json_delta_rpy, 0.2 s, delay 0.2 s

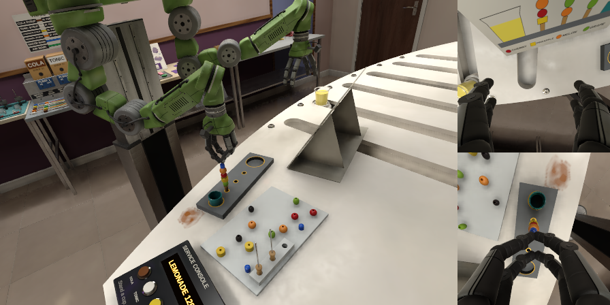R 408 -79 150, 0 0 -100, -98 -19 0, 0, tips 19 -4 146, 18 7 147, -18 7 146, -18 -4 147. L 448 442 241, 0 0 -100, -28 -96 0, 126, tips 18 74 147, 18 -74 147, -18 -74 147, -18 74 147. Base. Camera 881 -604 595, -55 65 -52, 80 58 -14

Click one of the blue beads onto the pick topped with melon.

{"right": {"position": {"x": -0.5, "y": 0.1, "z": -5.1}, "index": {"index_x": 0.0, "index_y": -1.6, "index_z": -0.6}, "middle": {"middle_x": 0.0, "middle_y": -1.0, "middle_z": -0.5}, "ring": {"ring_x": 0.0, "ring_y": 1.7, "ring_z": -1.0}}, "left": {"position": {"x": -0.3, "y": 0.0, "z": 0.2}}}
